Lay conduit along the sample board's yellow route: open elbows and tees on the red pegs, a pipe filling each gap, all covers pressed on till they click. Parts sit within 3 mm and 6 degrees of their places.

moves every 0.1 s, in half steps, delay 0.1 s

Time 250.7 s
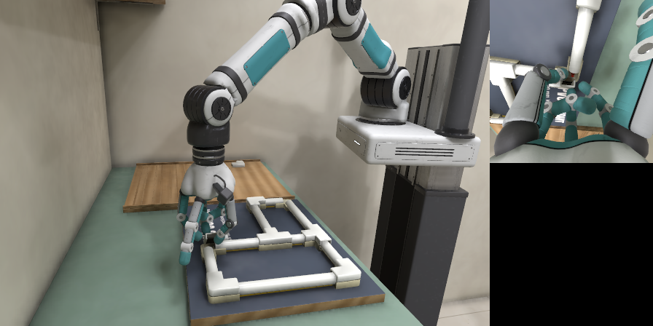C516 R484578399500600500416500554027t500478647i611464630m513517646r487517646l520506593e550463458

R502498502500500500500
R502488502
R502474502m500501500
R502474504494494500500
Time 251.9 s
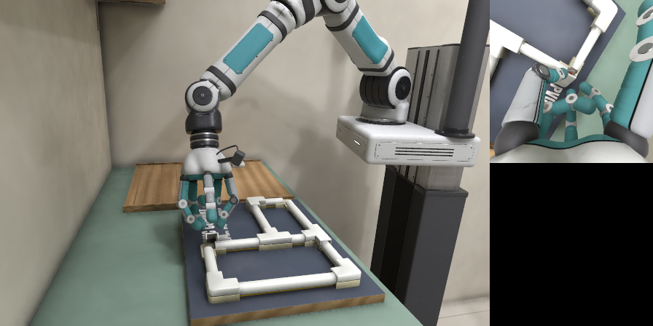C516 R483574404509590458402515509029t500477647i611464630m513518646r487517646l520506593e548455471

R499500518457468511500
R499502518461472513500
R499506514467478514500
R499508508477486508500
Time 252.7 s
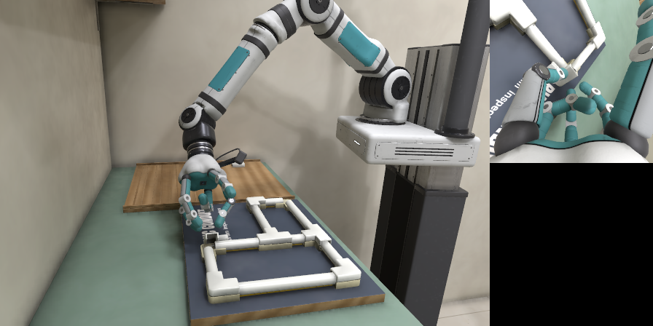C516 R482576407516570430402500478029t500477647i611464630m513518646r487517646l520506593e539460479

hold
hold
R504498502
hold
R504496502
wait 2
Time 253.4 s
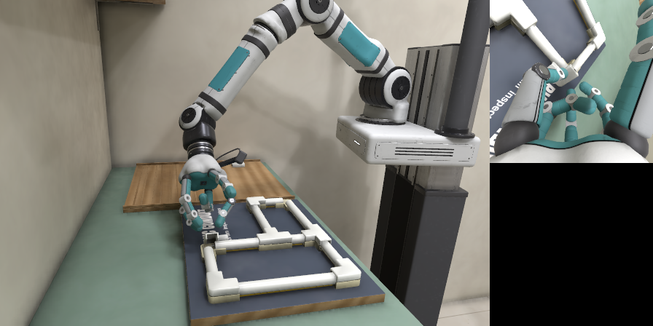C516 R483576407516570430402501478029t500477647i611464630m513518646r487517646l520506593e539460479

Rt500498500m501502500r499502500
Rt500490500r498504500
hold
hold
hold
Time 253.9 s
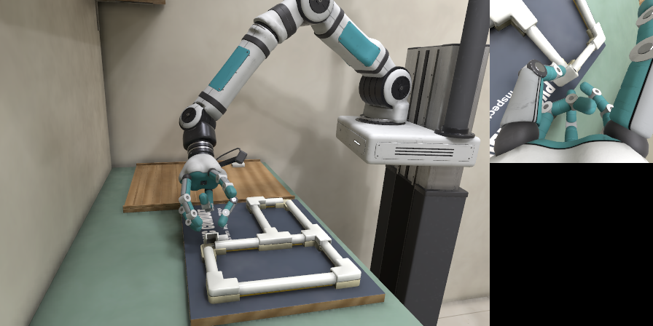C516 R483576407516570430402501478037t500470647i611464630m514520646r485520646l520506593e539460479

hold
hold
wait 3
R504506494502502498500
R507512486506504498500
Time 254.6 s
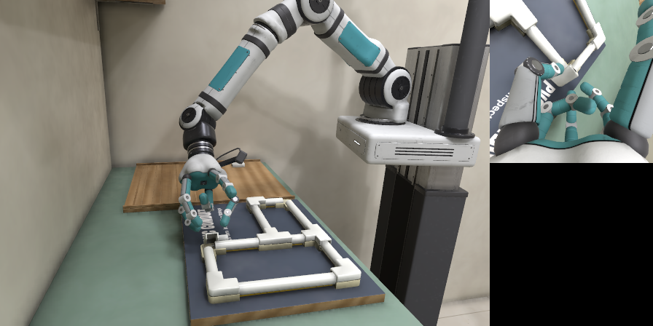C516 R483576407516570431402501478040t500467647i611464630m514520646r485521646l520506593e539460479

R507514482504502498500
R505512486
R503510492
R502504496
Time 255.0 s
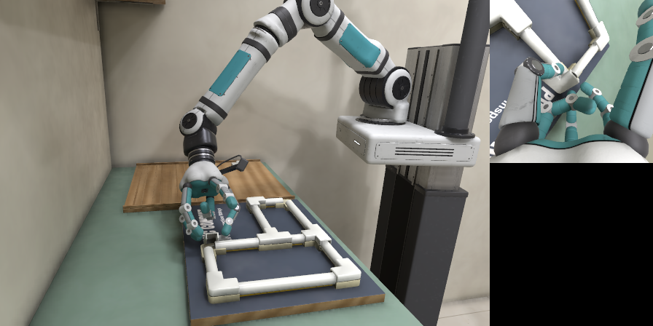C516 R484580404516572432402503480040t500467647i611464630m514520646r485521646l520506593e539462476

hold
hold
hold
Rt500508500m496494500r505494500
hold
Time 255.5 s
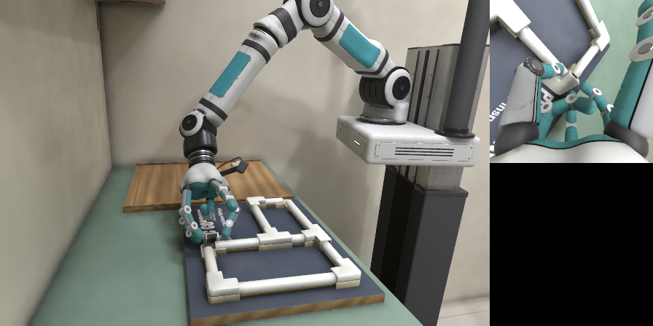C516 R484580403516572432402503480040t500468647i611464630m514520646r485521646l520506593e539462476

Rm496494500r505494500
Rr503495500
Rt500502500m498497500
Rt500503499m497495499r503494499
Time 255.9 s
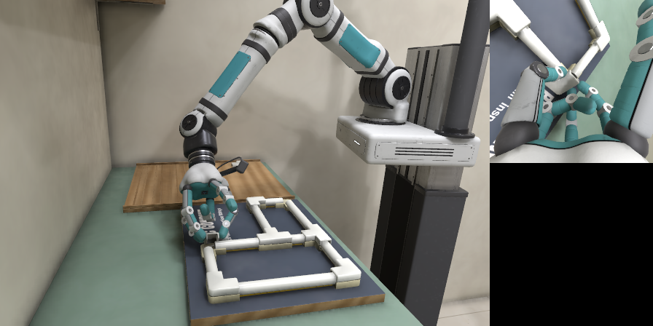C516 R484580403516572432402503480026t500474647i611464630m511515647r489515647l520506593e539462476

Rt500505499m496494499r504493499
Rt500506498m495493498r504492498
Rt500507497m495494497r505492496
Rt500509496m495495496r504492495
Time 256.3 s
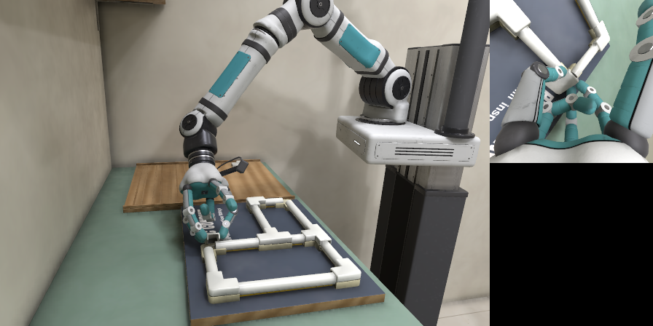C516 R484580403516572432402503480023t500474648i611464630m509512648r491513648l520506593e539462476

hold
hold
R502484500
R502472500502500500500
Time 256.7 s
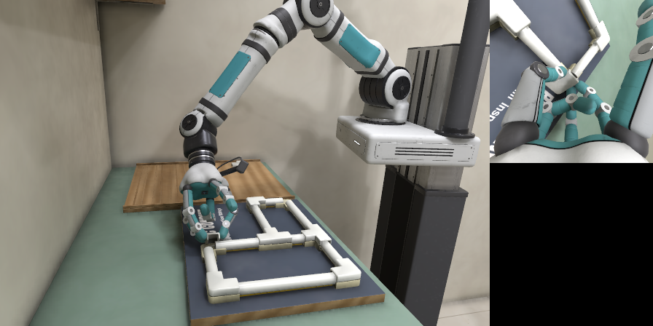C516 R484580403516572432402503480022t500474647i611464630m508513647r490513648l520506593e539462476

R502466496510500503500
R503470490522500506500
R501476482537502509500
R502484476549502509500
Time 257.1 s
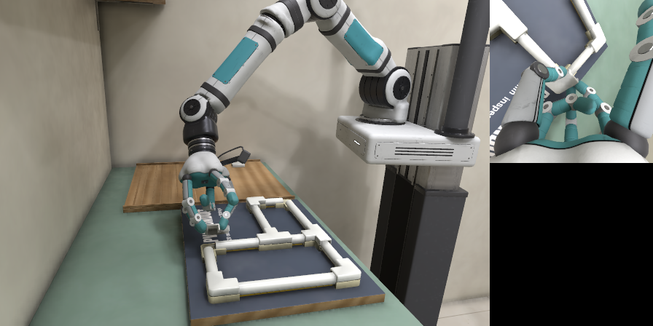C516 R484574402514580441402502480022t500474647i611464630m508513647r490513648l520506593e543458475

R500488472553502512500
R500494472555502514500
R500500476549502513500
R499506480543502513500
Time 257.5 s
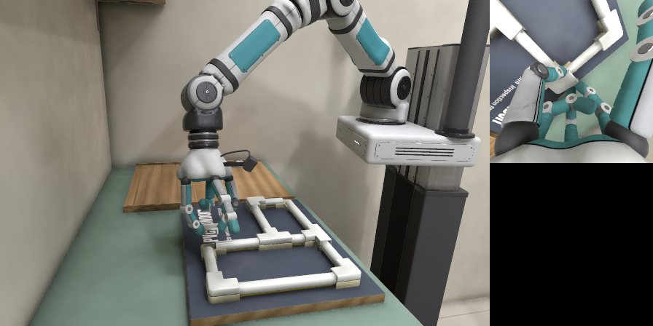C516 R483573396505597477402501482022t500474647i611464630m508513647r490513648l520506593e549457465

R499516488532502508500
R500524494518500505500
R502520500
R504506500
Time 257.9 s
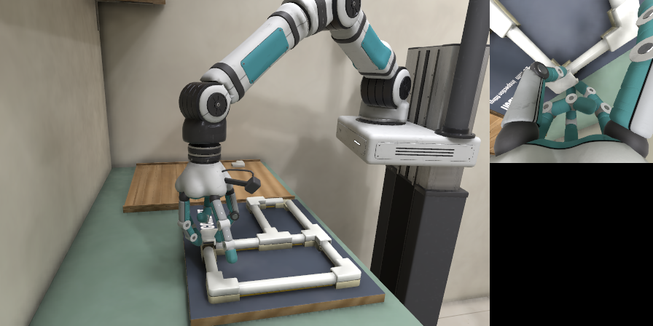C516 R482578394500600496402499483022t500474647i611464630m508513647r490513648l520506593e550464457

hold
hold
hold
R502504500502498500500
R504508500504496500500
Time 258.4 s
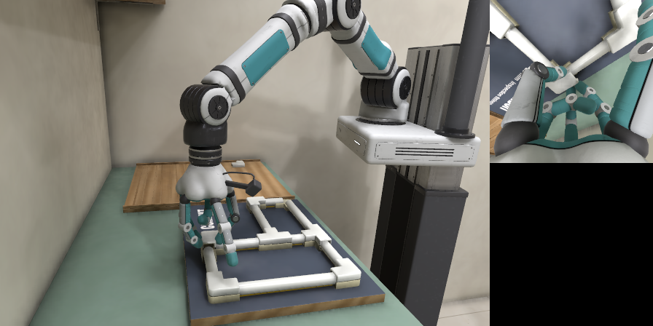C516 R483578394499600496402499483022t500474647i611464630m508513647r490513648l520506593e550465456

R504510500504496500500
R502510500
R502510502
R502508502
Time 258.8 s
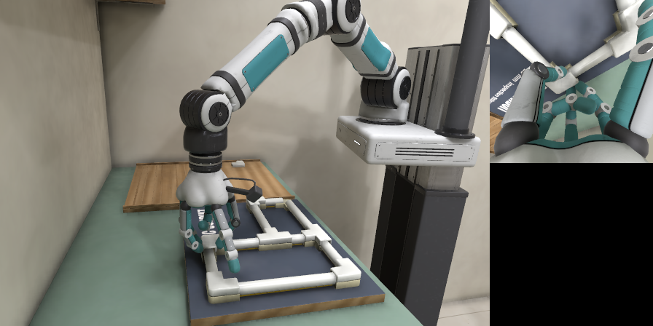C516 R483581394499600498402499480022t500474647i611464630m508513647r490513648l520506593e549467455

hold
hold
hold
Rt500490500m505506500r495506500
Rt500486499
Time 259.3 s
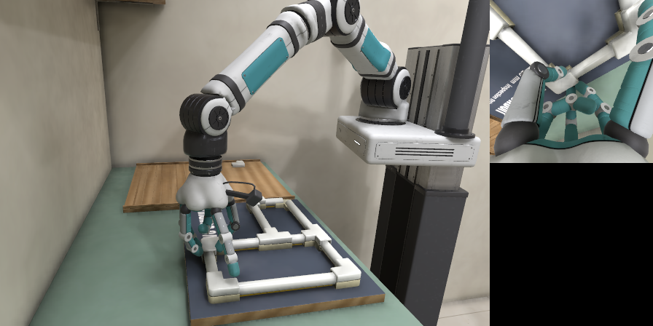C516 R483582394499600498402499480022t500474647i611464630m508513647r490513648l520506593e549468455

Rt500488497m505506500r495506500
Rt500494499m504506500r496507500
Rt500502501m502503500r498504500
Rt500505502m501501500
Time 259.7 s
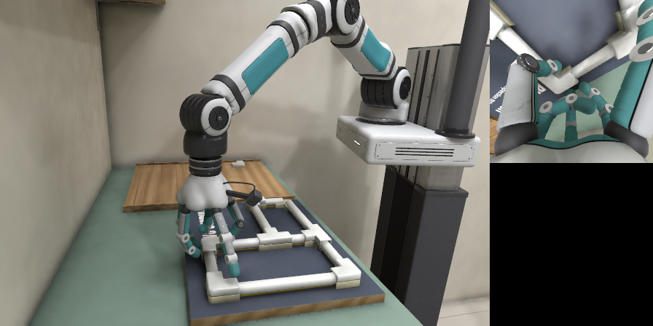C516 R483582394499600498402499480041t500461645i611464630m513519647r485519647l520506593e549468455

Rt500505501
hold
hold
hold
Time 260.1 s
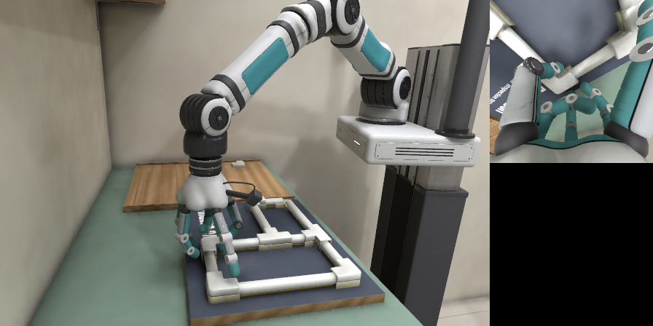C516 R483582394499600498402499480040t500466647i611464630m514520647r484521647l520506593e549468455

R502484502t500501500
R506474504
R521476515
R536486527502500500500
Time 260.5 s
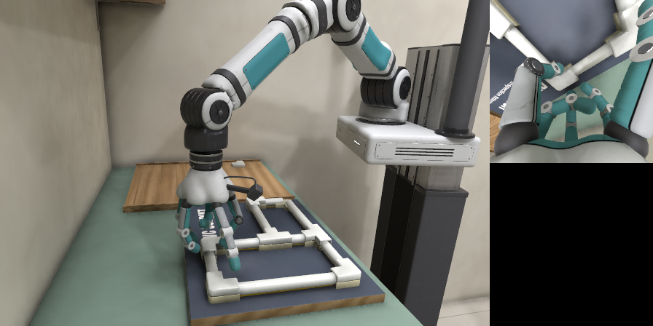C516 R484579394499600498402499480040t500467647i611464630m514520647r484521647l520506593e550466455

R536496527
R527506518502500498500
R515516511
R506522504
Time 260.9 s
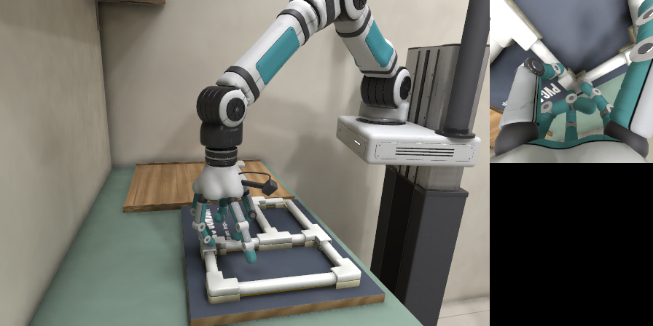C516 R490579399500600500402499480039t500468647i611464630m514520646r484521646l520506593e553460457

R504526502r500501500
R506530504m501501501r500503501
R508528505m501503502r500506503
R510524505m502505504r502508504
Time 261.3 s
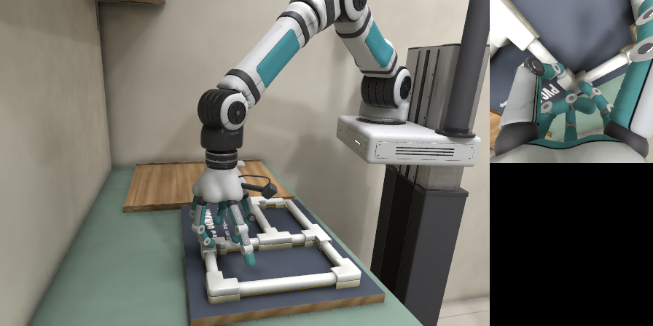C516 R489580399498600499402498480037t500468647i611464630m514517645r484518644l520506593e552461457

R510504505m501505504r505508503
R508484507m501506504r507509503
R504484504
R502488502m501498499r496496500
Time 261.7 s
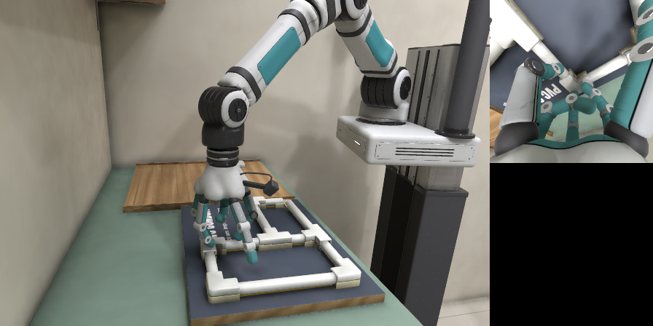C516 R490578399500600500402500480043t500468647i611464630m514523648r489527648l520506593e553460457

Rr495494499
Rm500497498
R502494506
R502486524500508500500
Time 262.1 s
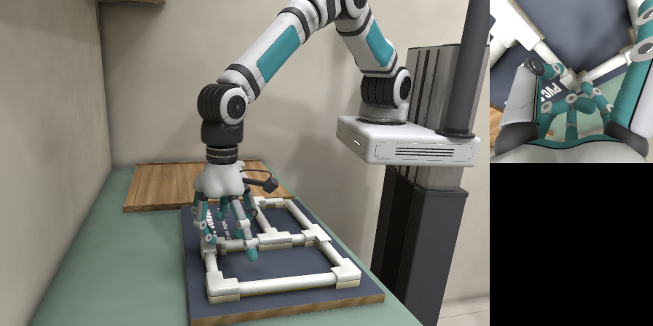C516 R490578399500600500402500480040t500467647i611464630m515520647r485522647l520506593e553459458

R505476548500516500500
R506478583500528500500
R508488611500538500500
R509496625500542500500
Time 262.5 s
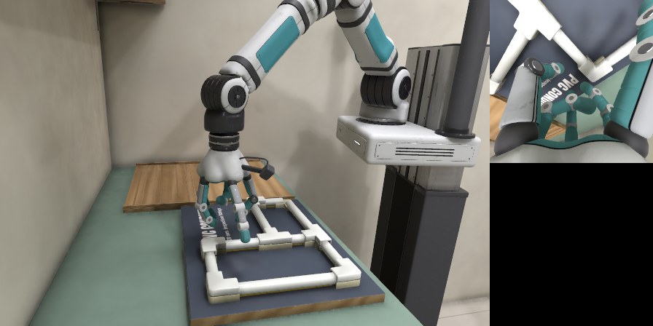C516 R491574413500600500400500497039t500468647i611464630m514520647r485521647l520506593e555453464

R509498627500544500500
R509498627500544500500
R509498625502542500500
R509498625502542500500
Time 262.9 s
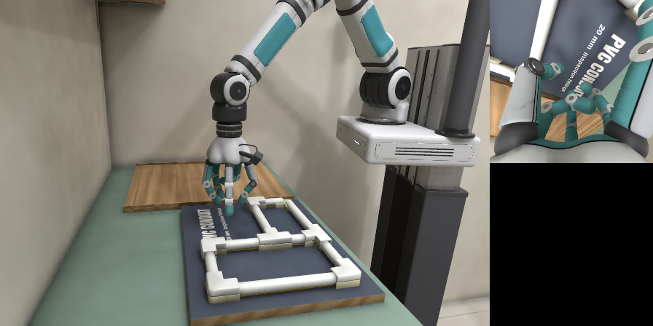C516 R492574441500600499405500530039t500468647i611464630m514520647r485521647l520506593e557443477

R509498625502544500500
R509498625502544500500
R509498625500542500500
R509498625500542500500
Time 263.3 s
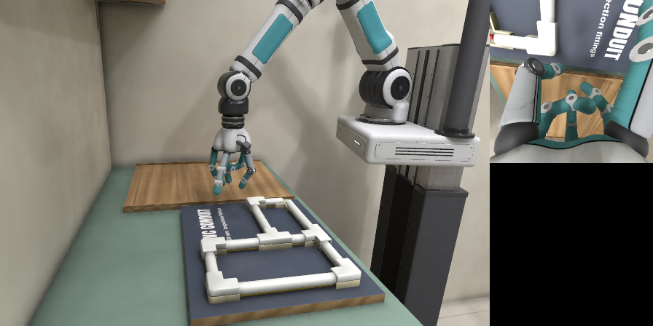C516 R494574468500600499420500560039t500468647i611464630m514520647r485521647l520506593e560437490

R509498627502542500500
R509500625502542498500
R507498625502544500500
R507498625502544500500
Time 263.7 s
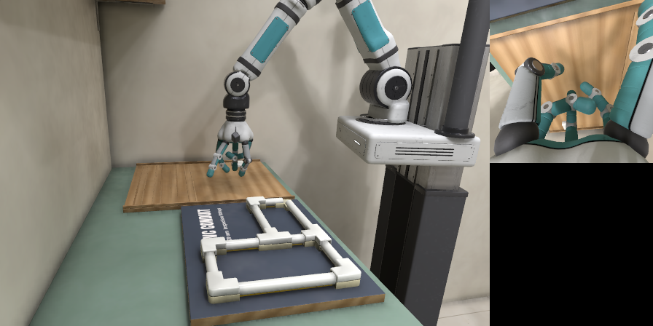C516 R495574496500600499444501583039t500468647i611464630m514520647r485521647l520506593e561434501

R509498625502542500500
R509500627502542500500
R507498627502542500500
R507498625502544500500
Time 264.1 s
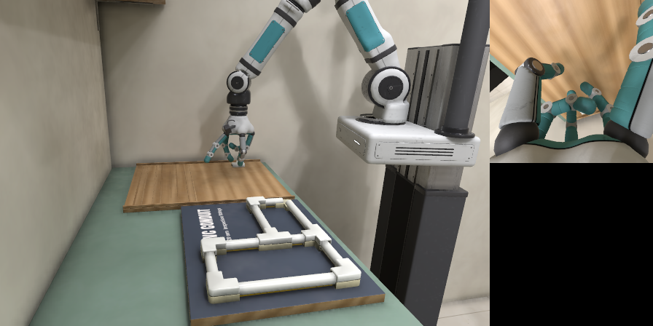C516 R497574524500600499474501597039t500468647i611464630m514520647r485521647l520506593e562434513

R508500621502542500500
R505508605502534500500
R504518581502528498500
R503528550502518498500
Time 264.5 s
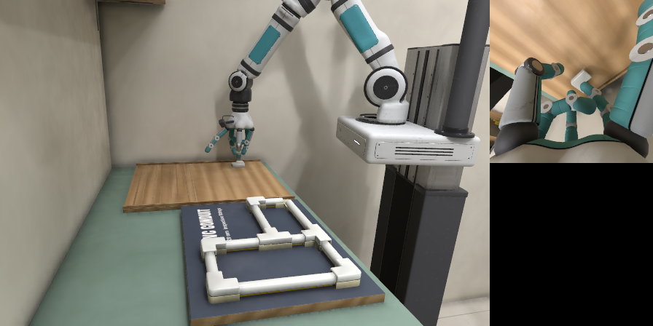C516 R498575548500600499503501600039t500468647i611464630m514520647r485521647l520506593e562436523

R502532524502508500500
R501522508
hold
hold
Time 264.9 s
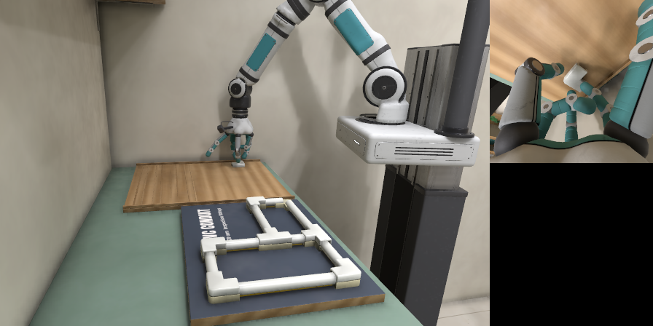C516 R498581553500600500509500600039t500468647i611464630m514520647r485521647l520506593e557440528

hold
R502498500
hold
Rt500512500m505507500r495507499
hold
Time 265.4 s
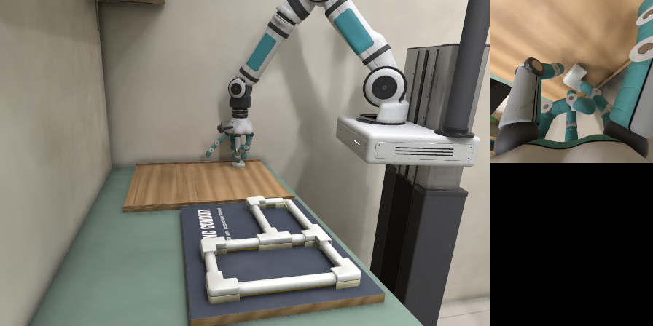C516 R498581553500600500509500600039t500468647i611464630m515520647r485522647l520506593e557440528

Rm506508500r494508500
Rm504506500r493509501
Rr492510501
hold
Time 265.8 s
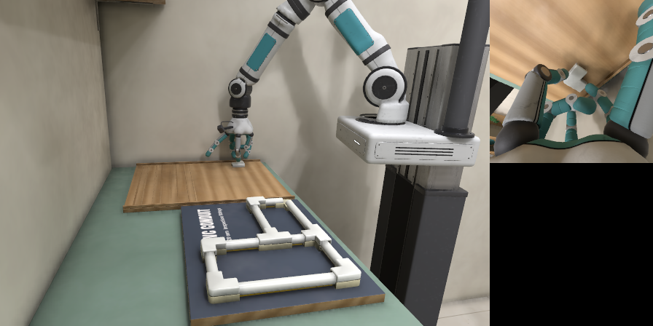C516 R498581553500600500509500600047t500479647i611464630m521528646r477531646l520506593e557440528

hold
hold
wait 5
R502500498
hold
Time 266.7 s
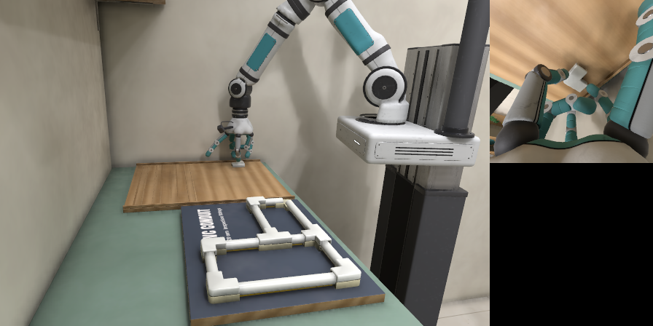C516 R498581553500600500509500600053t500479647i611464630m522530646r473537647l520506593e557440528

hold
hold
R500510502
R498520502
R500524500
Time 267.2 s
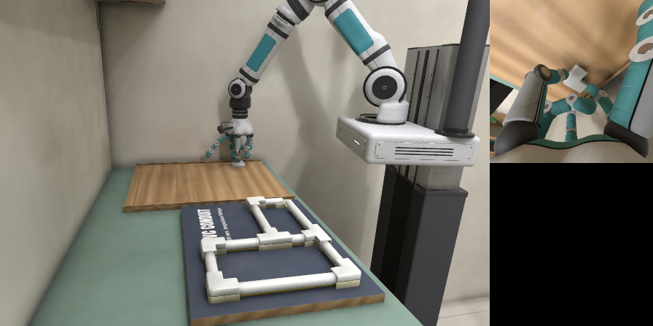C516 R498582553500600500509500600053t500479647i611464630m521530646r473537647l520506593e557440528

R500520500500498502500
R502514500
R502508500500500500500
hold
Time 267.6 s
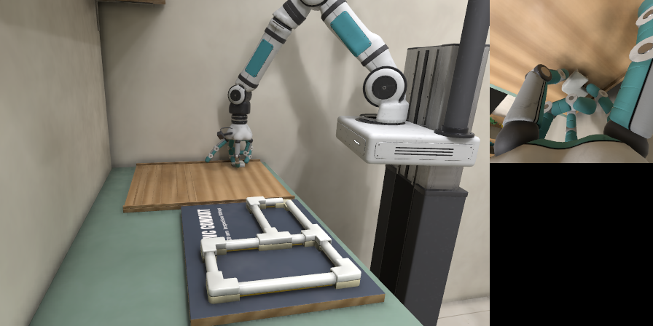C516 R497587553500600500508500600053t500479647i611464630m521530646r473537647l520506593e554443529

hold
R502498500
hold
Rt500506500m495492500r505494500
hold
Rm495493500r504495500
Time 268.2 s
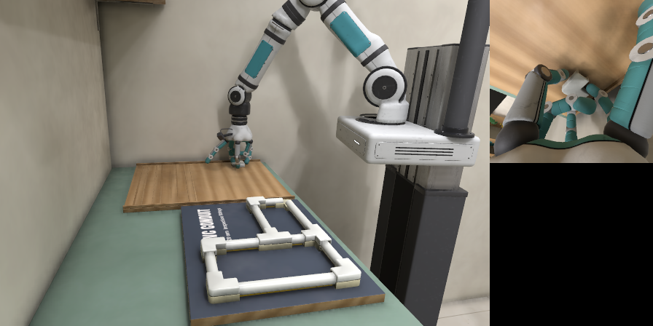C516 R497587553500600500508500600047t500482647i611464630m520527647r475535647l520506593e554443529

hold
Rt500502500m497498500r501498500
Rt500503499m496497499r502497499
Rt500504498m495495499
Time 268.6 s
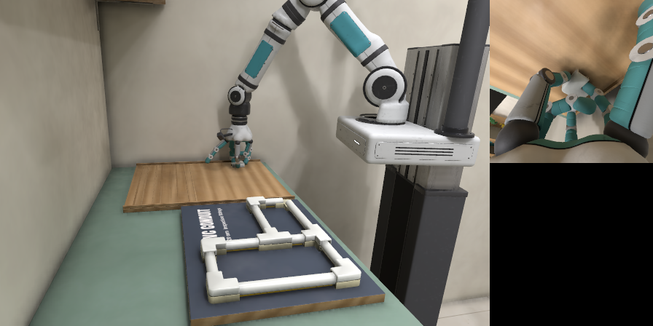C516 R497587553500600500508500600040t500485647i611464630m517523647r476532647l520506593e554443529

Rt500504497m494494498r503496498
Rt500504497r504497498
Rt500505497m494494496
hold
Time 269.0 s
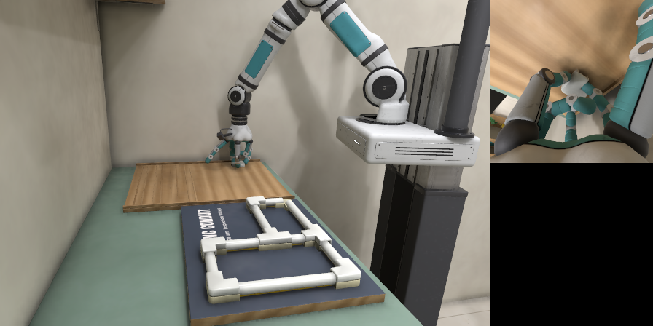C516 R497587553500600500508500600037t500485647i611464630m516522647r477531646l520506593e554443529

hold
R502486500
R502468498
R509446483500492500500
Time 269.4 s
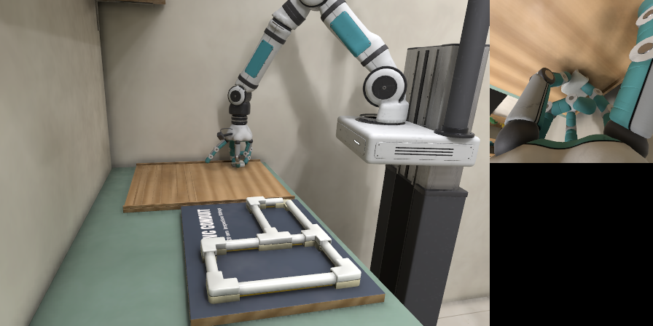C516 R497585553500600500508500600037t500485646i611464630m516521647r477531646l520506593e556441528

R517432461500480500500
R529448430500468500500
R539474406500456500500
R541490397498450500500
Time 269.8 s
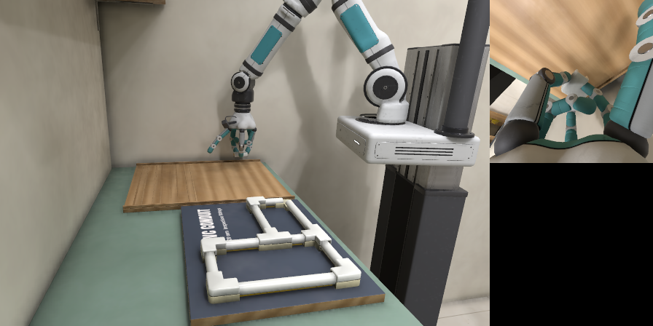C516 R501574544500600500494500600037t500485646i611464630m516521647r477531646l520506593e564434522

R541496395498450498500
R541498397500450498500
R541498397498450500500
R541500397498450500500
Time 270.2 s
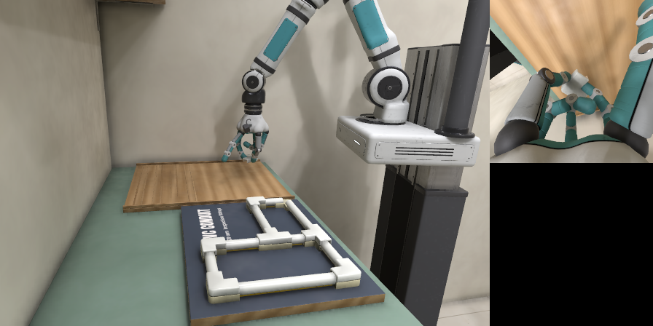C516 R510573521500600501457499590037t500485646i611464630m516521647r477531646l520506593e571429512

R541500397498450500500
R543498397498450500500
R541498397498450500500t500501501m500500499r501501501
R541500397498450500500r501502502
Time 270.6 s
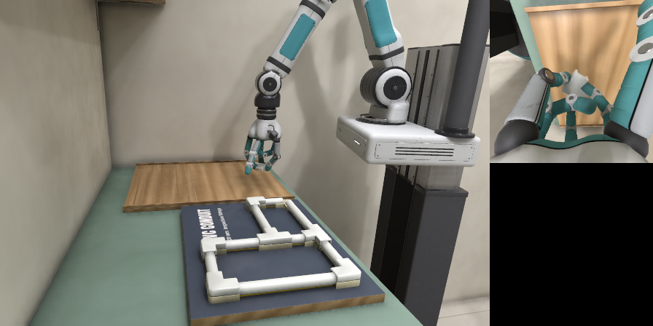C516 R519573498500600501426499567037t500486646i611464630m515521647r477531646l520506593e577427504

R541500397498450500500r502502502
R541498397498450498500
R539500400498452498500t500502499m497497500r503499500
R534506414496460500500t500502498m496496500r502498499
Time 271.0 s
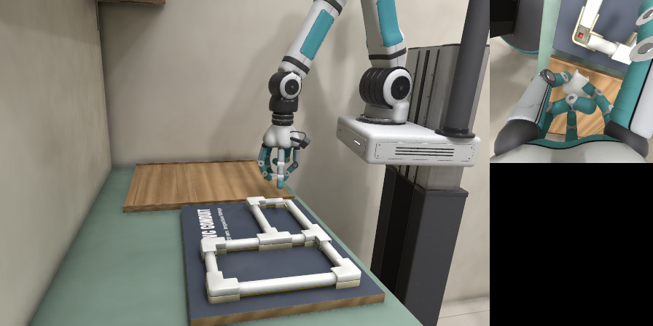C516 R528573475500600501406499535039t500486648i611464630m517523647r477533648l520506593e581426496

R527514434496468500500
R517522461498480500500
R507526480498490500500
R502516494
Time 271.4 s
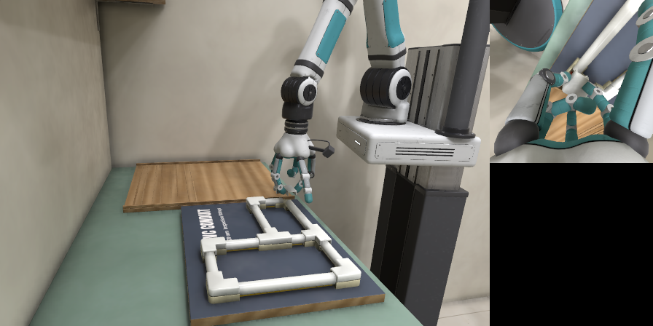C516 R534576460499600501401499511038t500486647i611464630m517522648r477532648l520506593e580428490

R500504500
hold
Rt500501500m498499497r500499498
Rm498500497r499498497
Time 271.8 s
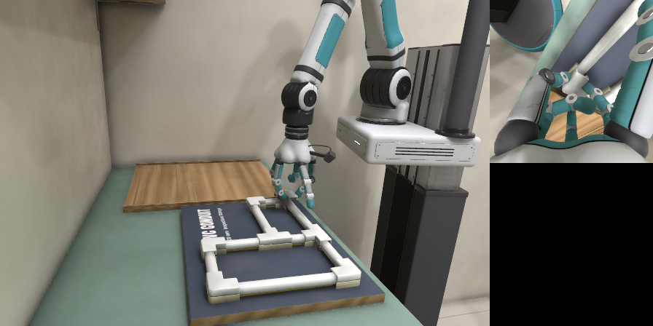C516 R534579459500600500400500509038t500486647i611464630m517522648r477532648l520506593e578429488

R502498502498508504500m498501497
R500498504498516506500t500502499m497499497
R502502504500514504500m497498499r502499500
R502508504t500503498m497496500r504499501
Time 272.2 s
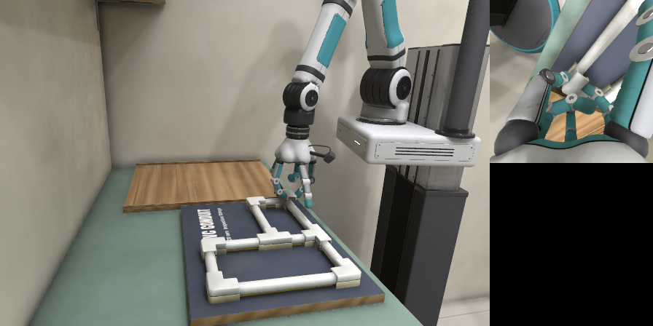C516 R534578459497600499401497515039t500485647i611464630m516523645r475531645l520506593e579428489

R502512502500500502500
R500512502
R502510502
R502508502
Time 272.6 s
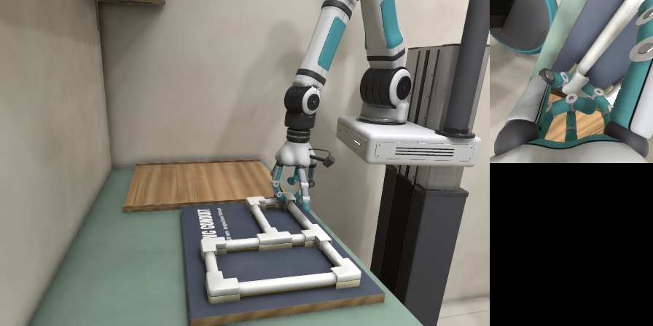C516 R534581459496600499402496517038t500486646i611464630m516523647r477532647l520506593e577429487

hold
R500500500
Rt500500501m498498500r500499500
hold
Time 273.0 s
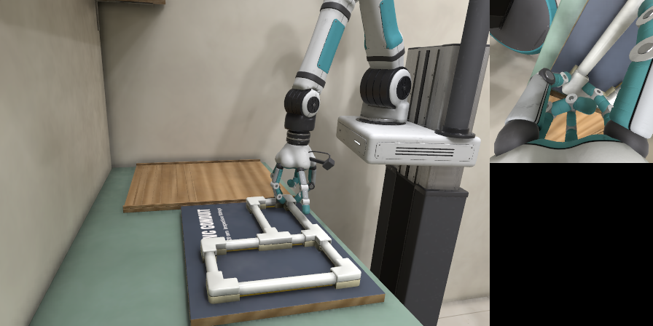C516 R534582459496600499402496517038t500486646i611464630m516522647r477532647l520506593e576430486

Rt500492500m504506500r496506500
Rt500490498m504506499r494510500
Rt500490498m504507499
Rt500497499m504506499r498503500
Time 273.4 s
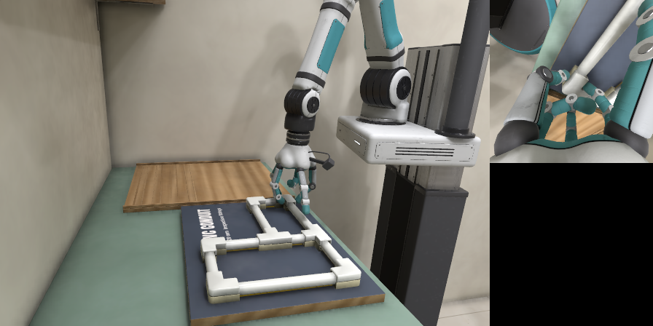C516 R534582459496600499402496517052t500478646i611464630m519526647r473538647l520506593e576430486

Rt500502501m502503500r500499500
Rt500504501r501498500
hold
Rm500499500
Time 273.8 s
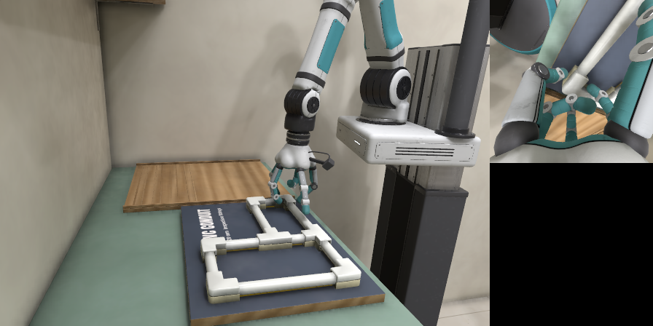C516 R534582459496600499402496517056t500478646i611464630m522530646r472539647l520506593e576430486

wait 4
R502498504
hold
hold
hold
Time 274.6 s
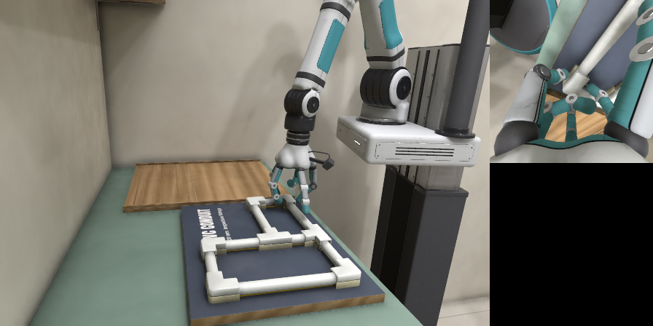C516 R534582459496600499402496517054t500479646i611464630m522530646r472538647l520506593e576430487

R502486502
R502474502500496500500
R504476506500474498500
R503486510502452498500
